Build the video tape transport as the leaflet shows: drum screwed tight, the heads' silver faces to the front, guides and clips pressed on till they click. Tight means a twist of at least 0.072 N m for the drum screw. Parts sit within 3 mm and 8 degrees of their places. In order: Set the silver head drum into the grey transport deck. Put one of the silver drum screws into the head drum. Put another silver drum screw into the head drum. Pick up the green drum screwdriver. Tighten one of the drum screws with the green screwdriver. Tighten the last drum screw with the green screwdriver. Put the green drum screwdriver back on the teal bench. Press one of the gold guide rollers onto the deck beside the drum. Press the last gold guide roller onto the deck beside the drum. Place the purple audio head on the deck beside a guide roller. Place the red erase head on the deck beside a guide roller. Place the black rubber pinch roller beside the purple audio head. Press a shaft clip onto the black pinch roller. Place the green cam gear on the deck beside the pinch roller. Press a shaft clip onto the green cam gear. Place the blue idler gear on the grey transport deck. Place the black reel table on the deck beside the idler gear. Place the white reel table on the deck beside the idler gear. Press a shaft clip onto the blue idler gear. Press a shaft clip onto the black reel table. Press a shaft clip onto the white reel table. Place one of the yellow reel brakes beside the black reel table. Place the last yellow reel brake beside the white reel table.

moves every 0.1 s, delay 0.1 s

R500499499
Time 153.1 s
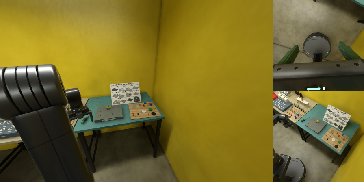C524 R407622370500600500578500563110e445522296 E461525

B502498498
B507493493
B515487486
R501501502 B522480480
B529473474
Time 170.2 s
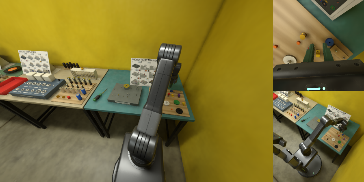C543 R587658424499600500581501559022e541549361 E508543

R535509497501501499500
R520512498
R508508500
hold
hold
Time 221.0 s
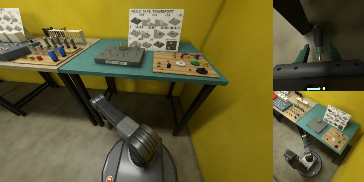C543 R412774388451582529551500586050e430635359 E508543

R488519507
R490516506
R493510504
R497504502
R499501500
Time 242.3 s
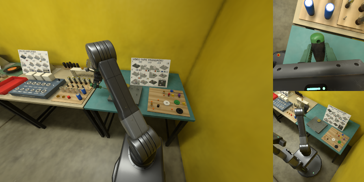C543 R401643413453588493485500599033e463542346 E508543

R502490509500515508500
R502493510500515508500
R501499508501516508500
R500506505501515507500
R501512502501509504500
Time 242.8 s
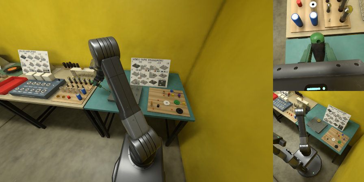C543 R401641418440580509515500599033e468538344 E508543

R501516500
R501511499
hold
R501498499500500500500
hold
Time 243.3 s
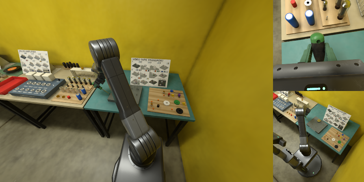C543 R401646419439578513520500598033e467539346 E508543

R503498498500500499505
R512492496499500494500
R521485495498500489500
R525483494497500485500
R523484494497500484500
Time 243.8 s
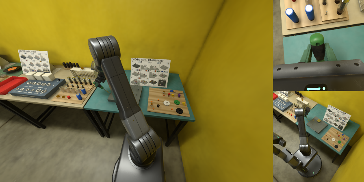C543 R407642418448585511520500598033e468537343 E508543

R522486495497500485500
R524487495497500485500
R526489494497500485505
R527490494497500485500
R527492494497500485500
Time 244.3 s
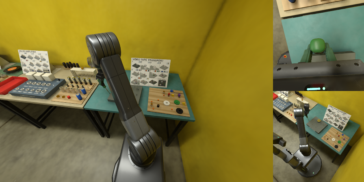C543 R420636415473596505520500598032e470533339 E508543

R527494494497500485500
R527496493497500485500
R527497493497500485500
R517498495498500490500
R506499498
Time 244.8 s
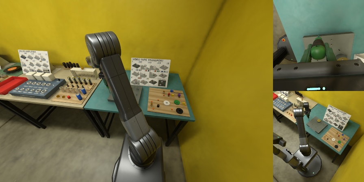C543 R434633412498600500520500598032e470532337 E508543

R502499499
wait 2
R501499499500500499490
R501498499
R498492499
R497485500500499500500
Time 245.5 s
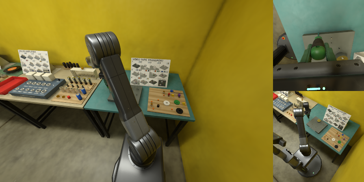C543 R434633412500600500520500598032e470532337 E508543

R501478502501492500500
R508475505500485500500
R515478510500482500500
R521484514500482500500
R524488515500482500500
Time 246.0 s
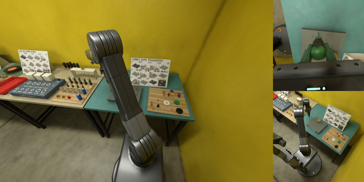C543 R438622416500600500498500600031e472531337 E508543

R525490513500481500500
R526491512501481500500
R528491511501482500500
R528491509500482500500
R528491508500482500500
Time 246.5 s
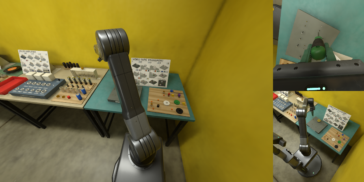C543 R452617424500600500463500593031e478530339 E508543

R528491508500482500500
R529491507500482500500
R529491506500482500500
R529491506500482500500
R529491507500482500500
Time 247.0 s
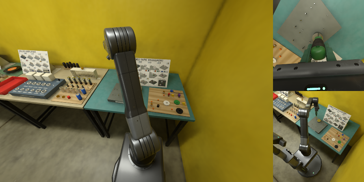C543 R467613428500600500433500575031e485529341 E508543

R528493506501482500500
R522500504501486500500
R516506503500487500500
R508506501500476499500
R503503500500463500500
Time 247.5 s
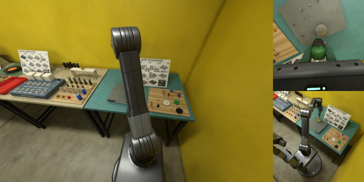C543 R479613431500600500413500550031e489529342 E508543

R500501498500457500500
R501501499500459500500
R501500499500475500500
hold
R500499499500499500500
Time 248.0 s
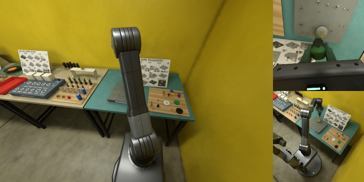C543 R479614431500600500400500490031e489529343 E508543

hold
hold
R501502498
R501505498
R501506499
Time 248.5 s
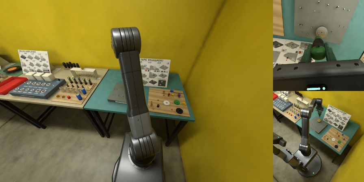C543 R479615431500600499401500490031e489530343 E508543

R500505499
R500503499
R501502498500503500500
R501502499500521501500
R501502499500541500500
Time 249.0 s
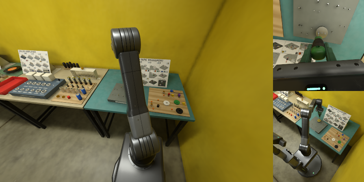C543 R479617431500600500400500496031e489530344 E508543

R500502499500550500500
R500502499500552500500
R501502499500552500500
R501502499500552500500
R501502499500552500500
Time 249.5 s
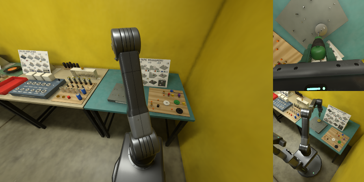C543 R479617431500600500438500578031e489530344 E508543

R500502499500552500500
R501502499500552500500
R501502499500551500500
R501502499500552500500
R501502499500552499500
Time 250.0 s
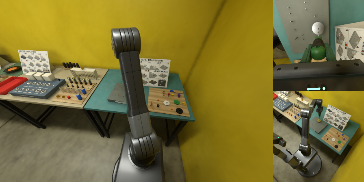C543 R479617432500600500530500595031e489530344 E508543

R501502499500552499500
R501502499500552499500
R501502498500552500500
R501502498500552500500
R501502498500552500500
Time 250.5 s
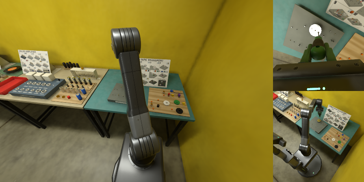C543 R479617431500600500596500528031e489530344 E508543

R501502499500552500500
R501502499500552500500
R501502499500552500500
R501502498500552500500
R501502498500552500500
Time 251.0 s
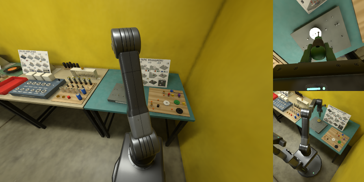C543 R479617431500600500576500435031e489530344 E508543

R500502498500552500500
R500502499500552500500
R500502499500551500500
R501502499500551500500
R501502498500552500500
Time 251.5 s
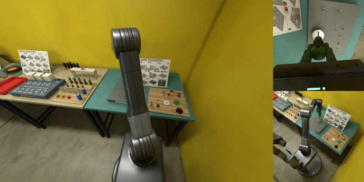C543 R479617431500600500490500401031e489530344 E508543

R501502498500552500500
R500502499500552500500
R500502499500549500500
R500502499500530500500
R501502498500511500500
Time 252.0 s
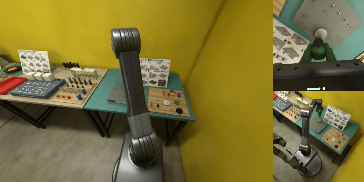C543 R479617431500600500415500448031e489530344 E508543

hold
hold
R500499499
R500497499
R501495498
R501493498500496501500
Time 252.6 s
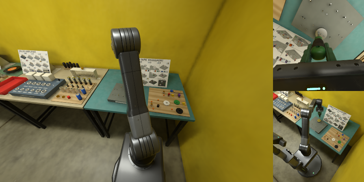C543 R479617431500600499412500452031e489530344 E508543

R501495499500477501500
R501498499500458500500
R501499499500450500500
R501499499500448500500
R501499499500447500500
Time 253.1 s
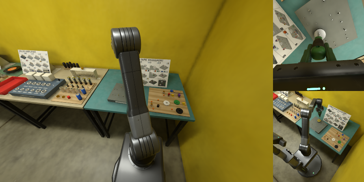C543 R479616431500600499449499414031e489530343 E508543

R501499499500447501500
R501499499500448501500
R501499499500448500500
R500499499500447500500
R500499499500447500500
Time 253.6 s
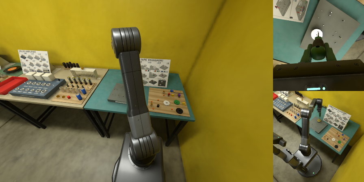C543 R479616431500600499545499411031e489530343 E508543

R501499499500447500500
R501499499500447500500
R501499499500448500500
R501499499500448500500
R500499498500447500500
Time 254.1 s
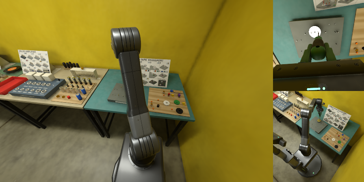C543 R479616431501600500600499491031e489530343 E508543

R500499498500447500500
R500499499500448500500
R501499499500448500500
R501499499500447500500
R501498499500447500500
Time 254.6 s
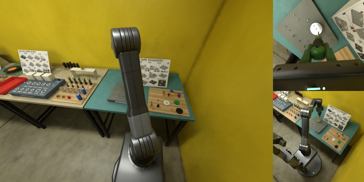C543 R479616431501600500561500579031e489530343 E508543

R500499499500447500500
R500499498500447500500
R501499498500448500500
R501499499500451501500
R501502499500470501500
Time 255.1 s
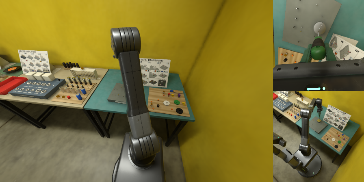C543 R479616431501600500465500594031e489530343 E508543

R501504499500490500500
R501504499
R500502499500503500500
R501502499500522500500
R501502499500543500500
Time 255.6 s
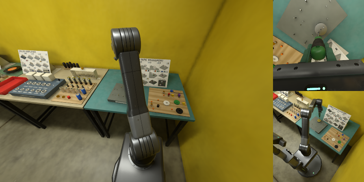C543 R479617431500600500443500582031e489530344 E508543

R501501499501552500500
R500501499501553500500
R500501499500553500500
R501501499500553500500
R501501499500554500500
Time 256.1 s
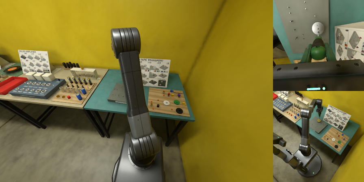C543 R479617431500600500530500595031e489530344 E508543

R501501499500554500500
R501501499500553500500
R501501499500553500500
R501501498500554500500
R501501498500554500500
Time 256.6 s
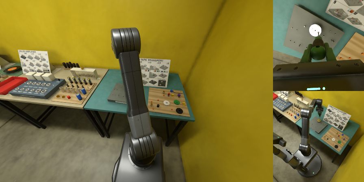C543 R479617432500600500597500526031e489530344 E508543

R501501498500553500500
R501501499500553500500
R501501498500554500500
R501501498500554500500
R501501498500553500500
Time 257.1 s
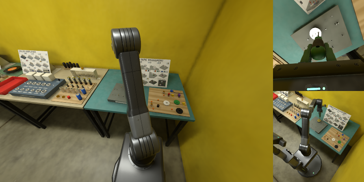C543 R479617431500600500573500432031e489530344 E508543

R500501498500553500500
R500501498500554500500
R500501498500554500500
R500501499500553500500
R500501499500553500500
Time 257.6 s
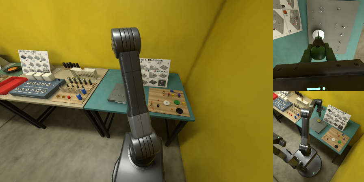C543 R479617431500600500482500402031e489530344 E508543

R501501498500554500500
R501501498500550500500
R500501498500531500500
R500501499500511500500
hold
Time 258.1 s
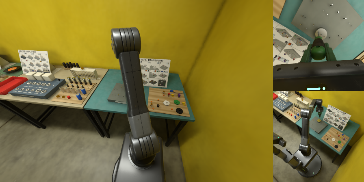C543 R479617431500600500413500450031e489530344 E508543

hold
R501499498
R501497498
R501495498
R500494499500497500500
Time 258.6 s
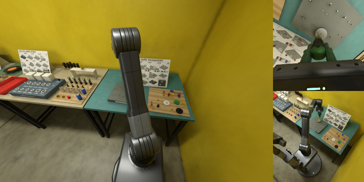C543 R479617431500600500413500451031e489530343 E508543

R500496499500478500500
R501498499500458500500
R501498499500449500500
R501498499500447500500
R501499499500447500500
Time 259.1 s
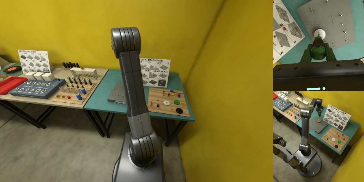C543 R479616431500600500458500409031e489530343 E508543

R501499499500448500500
R501499499500448500500
R501499499500447500500
R501499499500447500500
R501499499499448500500
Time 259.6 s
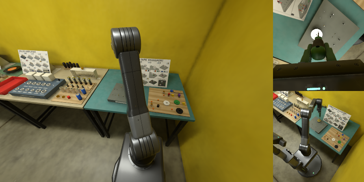C543 R479616431500600500555500416031e489530343 E508543

R501499499499448500500
R500499499500447500500
R500499499500447500500
R501499498500448500500
R501499499500448500500
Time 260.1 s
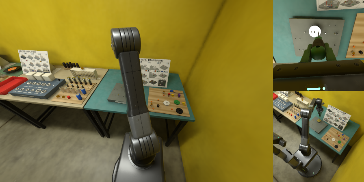C543 R479616431501600500600499501031e489530343 E508543

R501499499500447500500
R500499499500447500500
R500499499500447500500
R500498499500447500500
R501499498500448500500
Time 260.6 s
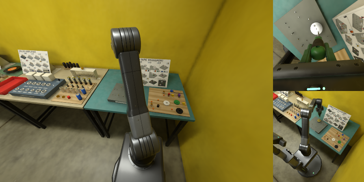C543 R479616431501600500552500585031e489530343 E508543

R501499498500448500500
R501499499500447500500
R500499499500447500500
R500499499500451500500
R501501499500470501500
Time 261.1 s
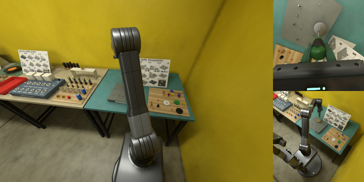C543 R478616431501600500457500590031e489530343 E508543

R501504499500490501500
R501504498
R501503498500503500500
R500502499500522500500
R500502499500543500500
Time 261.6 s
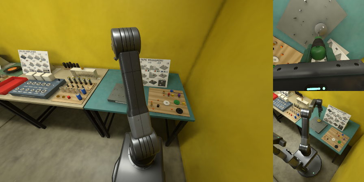C543 R479617431500600500447500585031e489530344 E508543

R501501499500551500500
R501501499500553500500
R501501499500554500500
R501501499500553500500
R501501499500553500500
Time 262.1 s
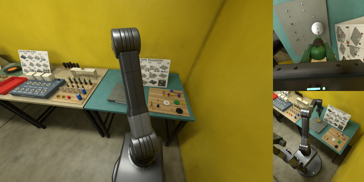C543 R479617431500600500539500592031e489530344 E508543

R501501499500554500500
R501501498500554500500
R501501498500553500500
R501501499500553500500
R501501499500554500500
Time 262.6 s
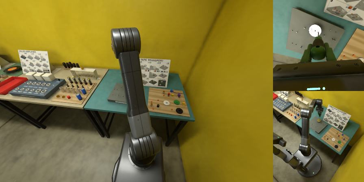C543 R479617431500600500599500516031e489530344 E508543

R501501498500554500500
R501501498500553500500
R501501498500553500500
R501501498500553500500
R500501498500554500500
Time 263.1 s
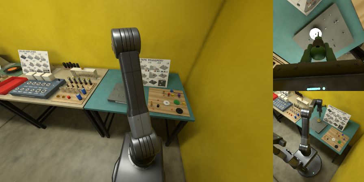C543 R479618431500600500566500425031e489530344 E508543

R500501499500554500500
R500501499500553500500
R501501498500553500500
R501501498500554500500
R501501498500554500500
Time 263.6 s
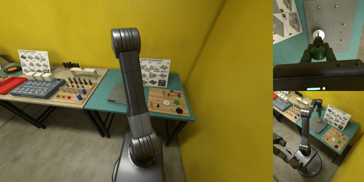C543 R479618431500600500472500404031e489530344 E508543

R500501499500553500500
R500501498500549500500
R500501498500531500500
R501501498500512500500
hold
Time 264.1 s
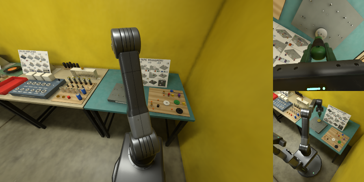C543 R479618431500600500413500451031e489530344 E508543

hold
R500499499500500500500
R500497499
R501495498
R501493498500496500500
R501495499500478500500
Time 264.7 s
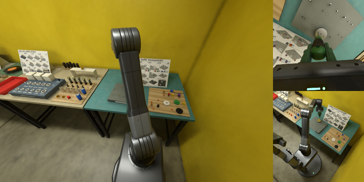C543 R479617431500600500412500452031e489530343 E508543

R501498499500458500500
R501499499500449501500
R501499499500448501500
R501499499500447500500
R501499499500447500500
